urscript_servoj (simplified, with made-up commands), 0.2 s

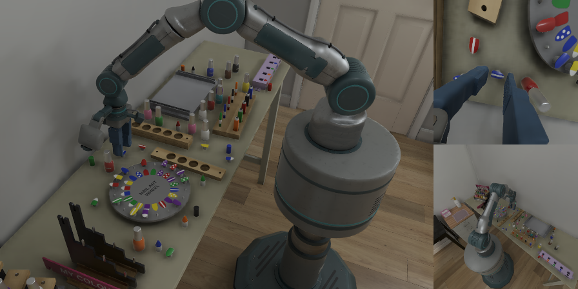R joints -36 55 78 7 45 11, 553 408 836, -3 8 -100, -35 93 9, 34. Torso joints 189. Base. Camera -248 969 1672, 46 -61 -64, -78 -63 5
servoj([-0.6322, 0.9627, 1.3679, 0.1187, 0.7910, 0.1933])
rq_move(158)
set_torso([0.189])
set_base([0.000, 0.000, 0.0000])

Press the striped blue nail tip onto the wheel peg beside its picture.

servoj([-0.6320, 0.9881, 1.3633, 0.1205, 0.7699, 0.2075])
set_base([0.000, 0.000, 0.0001])
